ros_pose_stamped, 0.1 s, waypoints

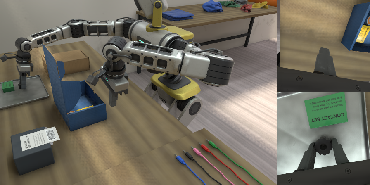R 625 -335 20, 24 0 -97, 0 -100 0, 36. L 393 246 162, 0 -18 -98, 0 -98 18, 0. Base. Camera 680 871 607, -46 -73 -51, -85 53 1
right_pose: {position: {x: 0.6252, y: -0.3352, z: 0.0199}, orientation: {x: -0.992, y: 0.000, z: -0.122, w: 0.001}}
right_gripper: {position: 0.0357}
left_pose: {position: {x: 0.3928, y: 0.2459, z: 0.1616}, orientation: {x: 0.996, y: -0.002, z: 0.000, w: 0.089}}
left_gripper: {position: 0.0000}
base: {forward: 0.0000, left: 0.0000, turn_left: 0.000}

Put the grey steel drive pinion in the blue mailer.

right_pose: {position: {x: 0.6251, y: -0.3352, z: 0.0340}, orientation: {x: -0.993, y: 0.000, z: -0.122, w: 0.001}}
right_gripper: {position: 0.0253}
left_pose: {position: {x: 0.3927, y: 0.2459, z: 0.1621}, orientation: {x: 0.996, y: -0.002, z: 0.002, w: 0.087}}
base: {forward: -0.0001, left: 0.0000, turn_left: 0.000}
